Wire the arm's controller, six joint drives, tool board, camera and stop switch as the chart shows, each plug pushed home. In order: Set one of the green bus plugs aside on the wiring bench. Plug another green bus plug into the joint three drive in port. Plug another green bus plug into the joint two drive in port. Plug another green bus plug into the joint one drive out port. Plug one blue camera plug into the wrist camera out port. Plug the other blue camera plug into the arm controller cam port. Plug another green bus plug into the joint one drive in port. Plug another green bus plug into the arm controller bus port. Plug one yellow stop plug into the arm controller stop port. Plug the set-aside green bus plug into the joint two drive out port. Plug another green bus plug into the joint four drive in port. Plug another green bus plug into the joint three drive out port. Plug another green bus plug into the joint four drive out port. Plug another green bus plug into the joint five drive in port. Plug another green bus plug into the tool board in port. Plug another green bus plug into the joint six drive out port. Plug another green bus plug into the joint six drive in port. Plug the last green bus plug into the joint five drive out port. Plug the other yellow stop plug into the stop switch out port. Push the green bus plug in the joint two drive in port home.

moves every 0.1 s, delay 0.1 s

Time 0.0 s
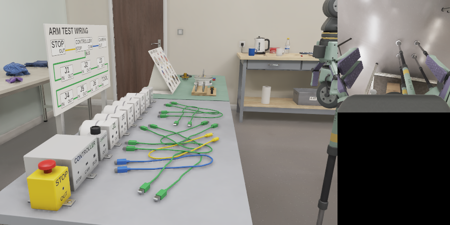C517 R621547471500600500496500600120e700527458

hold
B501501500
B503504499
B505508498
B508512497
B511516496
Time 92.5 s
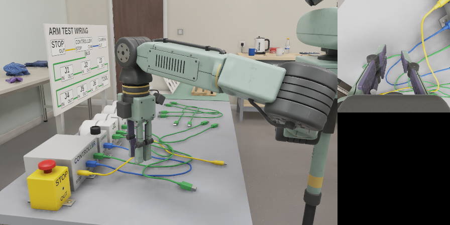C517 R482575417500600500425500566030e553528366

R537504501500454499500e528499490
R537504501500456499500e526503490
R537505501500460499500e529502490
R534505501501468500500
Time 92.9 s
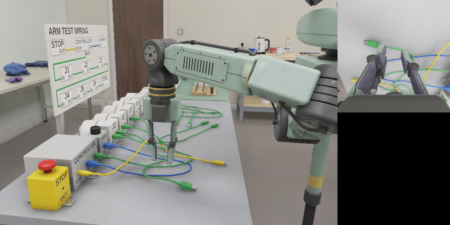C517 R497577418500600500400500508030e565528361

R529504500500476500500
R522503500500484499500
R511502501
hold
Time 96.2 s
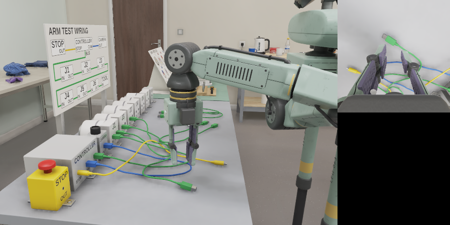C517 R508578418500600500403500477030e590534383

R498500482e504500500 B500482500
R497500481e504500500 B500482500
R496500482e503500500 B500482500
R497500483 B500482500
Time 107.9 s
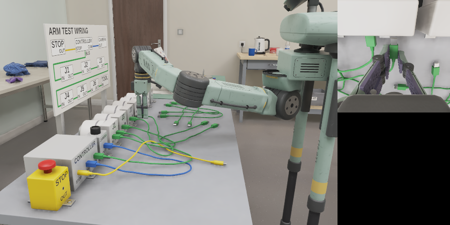C517 R473587543500600500515500599015e516545466

R495500500
R494500501
R493500501
R493500501
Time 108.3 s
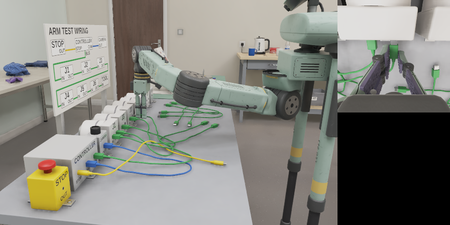C517 R471587544497600500515500599015e516545467

R493500501501500501500
R492500502
R490500502
R489500502
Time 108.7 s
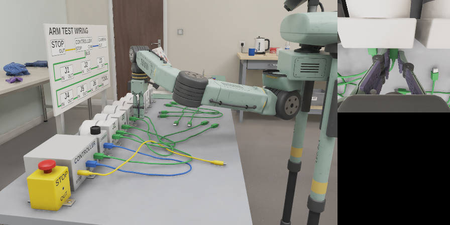C517 R468587544497600501515500599015e516546468

R489500502
hold
R496500501
R498500501
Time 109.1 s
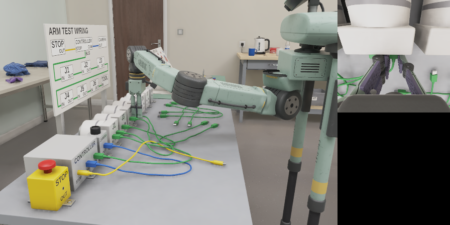C517 R467587544498600500515500599015e515546470

R500500500
R502500500e502496497
hold
R502499500500500500500
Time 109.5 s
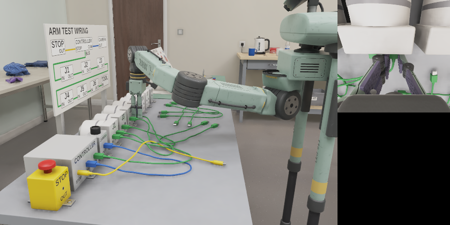C517 R467587544496600501515500599015e515545469

hold
hold
R502499500500500499515
hold
hold
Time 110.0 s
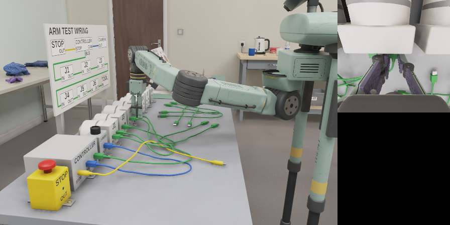C517 R467587544497600501515500599018e516545469

hold
hold
hold
R502495500
R505487499
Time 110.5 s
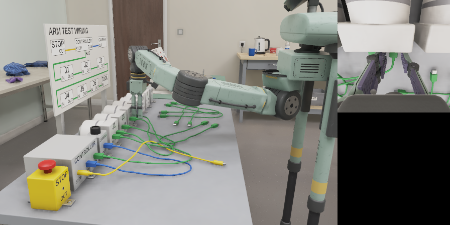C517 R467587544497600501515500599030e516545469

R516479498500502500500
R530475496500505500500
R543477496500516500500e514479482
R551484497499532500500e516480479
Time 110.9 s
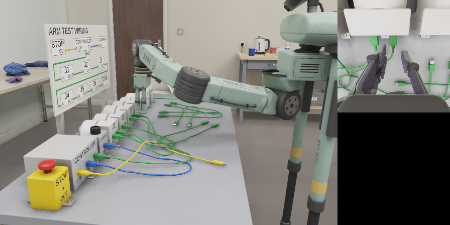C517 R474580543497600501517500598030e517542466

R551491500499544499500e510493484
R549496501499550498500e507500487
R543499501499551498500e507497490
R542500501499552498500e504502492
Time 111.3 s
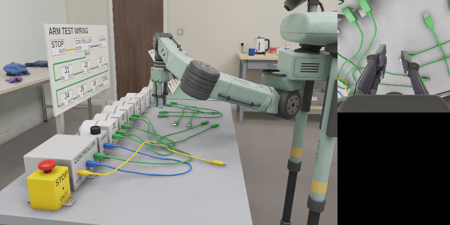C517 R494575543497600502566501575030e522537459

R541501501499551498500e504499493
R540503501499551499500e503500495
R540504501499550499500e502500496
R543507501499551499500e502500497
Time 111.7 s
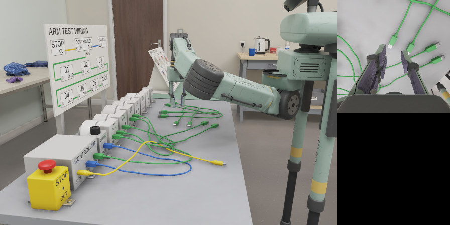C517 R511575543499600501599501512030e524536456

R542509501499547499500e498505499
R541513500499543499500e495510502
R535514501499533499500e498502501
R527513501500522499500e502496499
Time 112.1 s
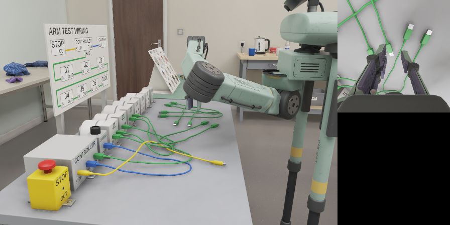C517 R528579543500600500585500447030e524538455

R518509500500513500500e501498499
Re500501500
R501501500500501499500
R500500500500500499500
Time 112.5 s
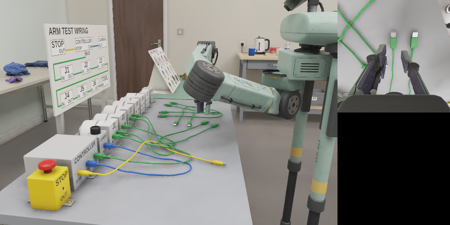C517 R536583544499600500571500429030e524537455

hold
R500504501
R500512501
R500519500
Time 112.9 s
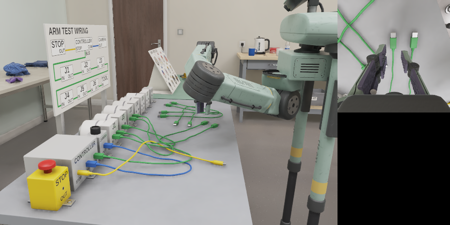C517 R536583544500600500571500429030e524538456

R501524500
R500524500500501500500e498509498
R500519500
R500511499
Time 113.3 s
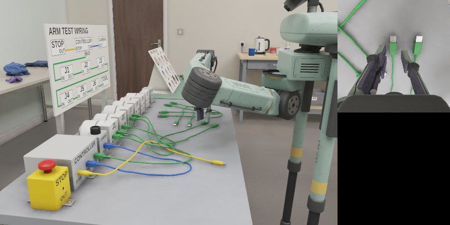C517 R536592544500600500570500429030e523542455

R501505500
hold
hold
R499500500500500500470
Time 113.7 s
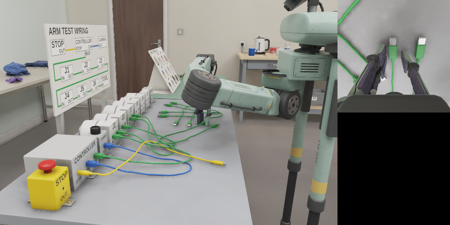C517 R536595544500600500570500429030e523543455

hold
R500500500
hold
hold
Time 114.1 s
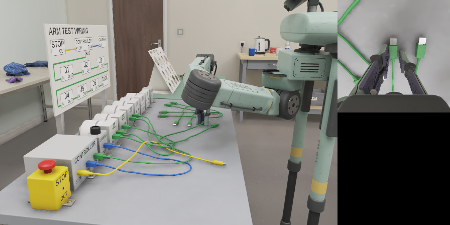C517 R536595544500600500570500429017e523543455

hold
hold
hold
hold
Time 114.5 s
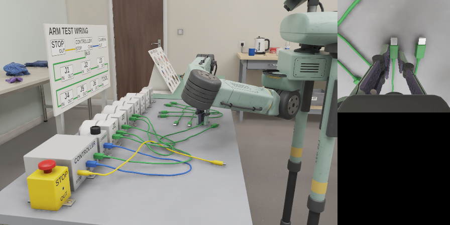C517 R536595544500600500570500429015e523543455

hold
R495492501500498500500
R488485503500494500500
R476484506500482500500
R466488509500470500500e502483506
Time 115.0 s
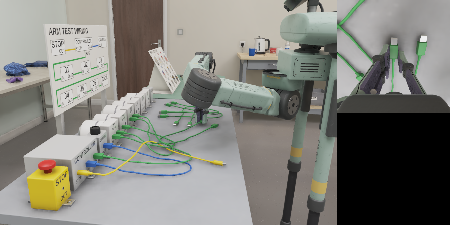C517 R533592545500600500574500433015e523541456

R462493510500462500500e503480507
R464495510500459501500
R468497509500459501500
R469498508500459501500
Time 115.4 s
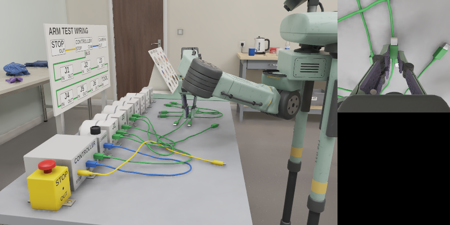C517 R520589548501600500597499474015e523535458

R470498507500459501500e495501509
R472498507500459501500
R471498508500458501500
R471498508500459501500e495497512
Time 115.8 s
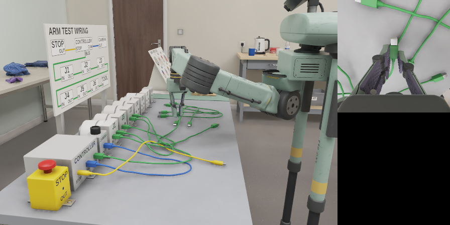C517 R506588552501600500592499539015e522532464

R470498508500459501500e492505512
R469499508500459500500e493502514
R466499509500459500500e495496517
R465498509500462501500e496493518
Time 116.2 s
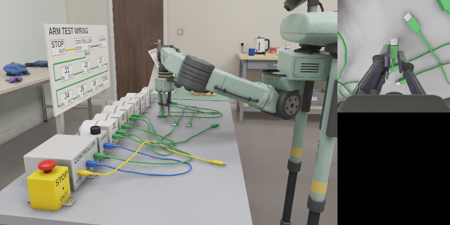C517 R495587555501600500560500580015e519533468

R463499509500467501500e495496519
R465500509500476501500e494499519
R471501506500487501500e495502514
R480501504e496502510
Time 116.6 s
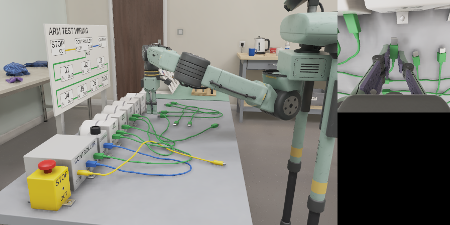C517 R479587559501600500516500599015e516532478

R490501501
R497501501
hold
hold
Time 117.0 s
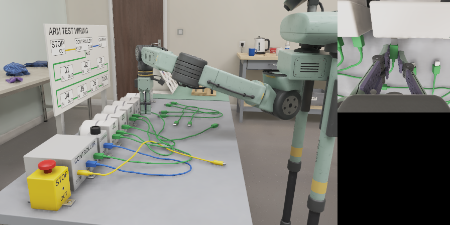C517 R475587559500600500514500599015e516533479

R498500501500499501500
R495499501
R493499501
R493500501
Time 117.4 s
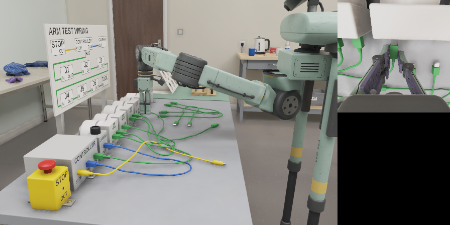C517 R474587559499600500514500599015e516533480

R494501501
R494500501
R492500501
R489501502501500501500
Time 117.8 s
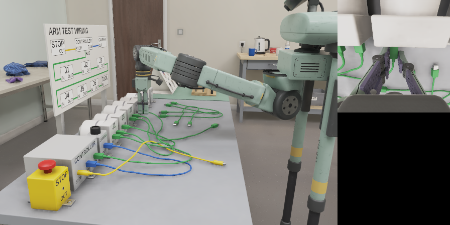C517 R472587560500600500514501599015e515533481

R489501502
R489501503
R490501502
R494501502
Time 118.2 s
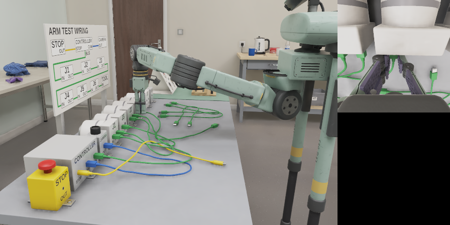C517 R469587560500600500514500599015e514534483

R496501501
R499501501
R500501501
R501501500
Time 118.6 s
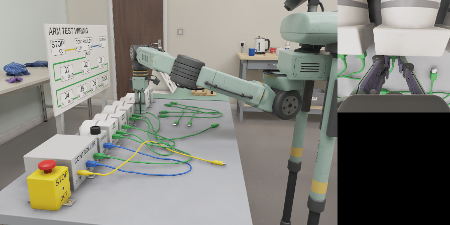C517 R469587560499600500513500599015e514534482

hold
R501500500500500500500
hold
hold
R501500501500500500515
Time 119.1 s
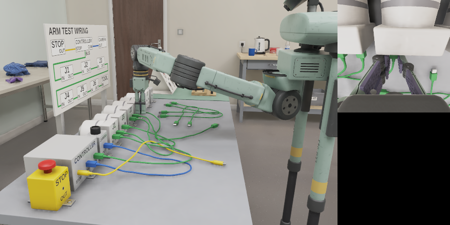C517 R469587560499600500513500599015e515534482

hold
hold
hold
hold
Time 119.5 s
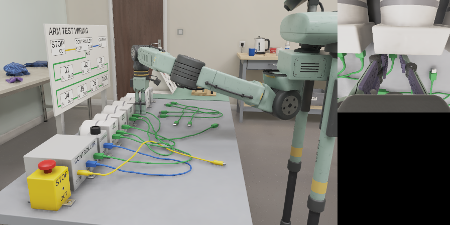C517 R469587560499600500513500599028e515534482

hold
R502496499
R505488499e504491499
R513480498500501500500e507486495
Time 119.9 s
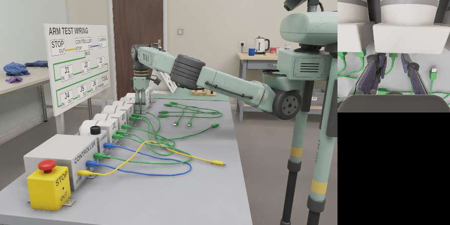C517 R470586560499600500513500599030e515534482

R526475495500502500500e508486489
R538477491500510499500e506498480
R546484487500522499500e506506473
R548490484500534499500e506508473
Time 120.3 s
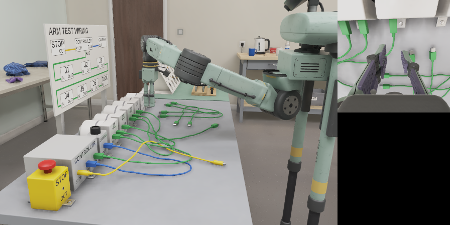C517 R482577558499600501523500597030e518530477

R550493482499542499500e507509472
R548496482499546499500e509504474
R546499483500548499500e509505477
R545501484500549499500e506511480
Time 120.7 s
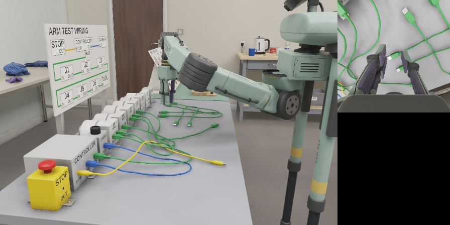C517 R502574550499600501574501568030e521532465

R542502485499548499500e502516485
R542503485499547499500e504512485
R544503484499548499500e510501483
R546506483499548499500e510502483
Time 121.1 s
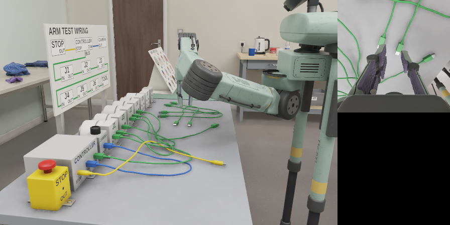C517 R519575544499600501600501508030e523537457

R547508483499547499500e511500483
R543512485499542498500e507505486
R537513487499534499500e502511491
R529513490500525499500e501511493
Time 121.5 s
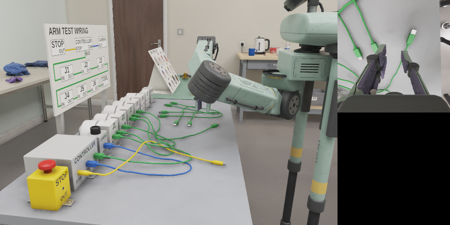C517 R539579537499600500583501444030e528538450

R522511492500515499500e507499491
R515507494500508499500e510491492
Re506494495
R501501500
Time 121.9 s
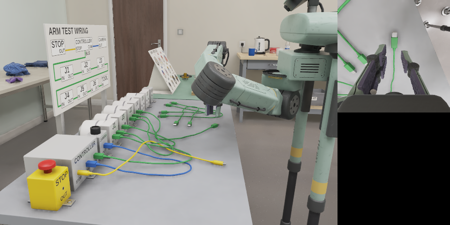C517 R545583535499600500573501432030e530538447

R500501500
hold
R500504500
R500512500
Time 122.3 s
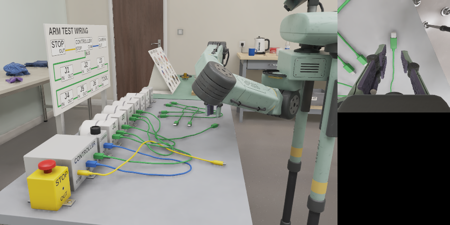C517 R546583535500600500573500432030e530537447

R500520500
R500524500
R500523500e499508498
R501519500
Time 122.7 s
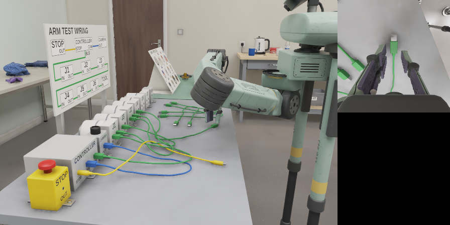C517 R545591535500600500573500432030e529541447

R500512500500500500500
hold
hold
hold
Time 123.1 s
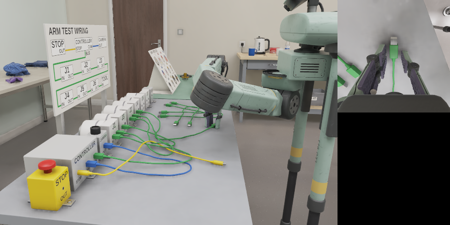C517 R545595535500600500573500432030e529543446

R500500500500500500470
hold
hold
hold
hold
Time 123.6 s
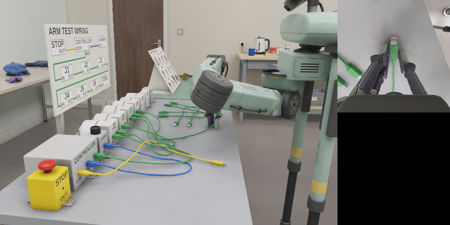C517 R545595535500600500573500432016e529543446

hold
hold
hold
hold
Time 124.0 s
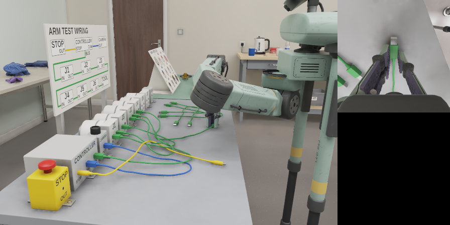C517 R545595535500600500573500432015e529543446

hold
R494494503
R487486505500499500500
R479477501500492500500
R474471494500482500500
R469470487500472500500e519481486
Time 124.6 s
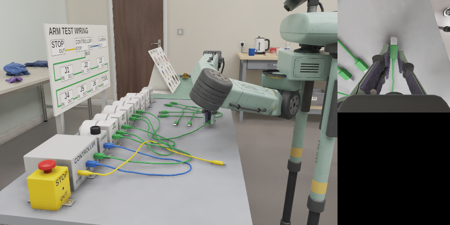C517 R541590536500600500576500435015e529541447

R466473484500465500500e523477486
R460479484499461500500e521478488
R459488487499461500500e514482495
R457494489499460501500e511483498
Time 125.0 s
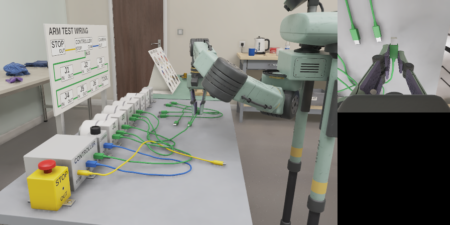C517 R527579530501600500597499476015e537533441

R457496489500460501500e509484500
R458498489500461501500e500498501
R459500489500461501500e495504503
R459502490499460501500
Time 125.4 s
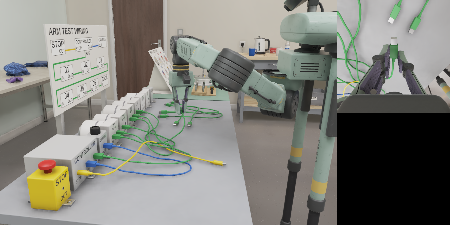C517 R509577525501600500595499532015e540528441

R458501489499460501500
R455500489500460501500e490505507
R453501489500462501500e487508509
R451504490500464501500e487503513
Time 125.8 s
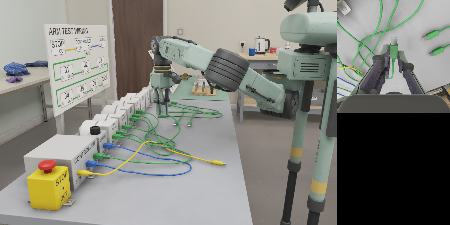C517 R492577520501600500562499578015e537529444

R452507491499467501500e487499516
R460515496499475501500e486504515
R471522501500485501500e488508511
R484522503500493501500
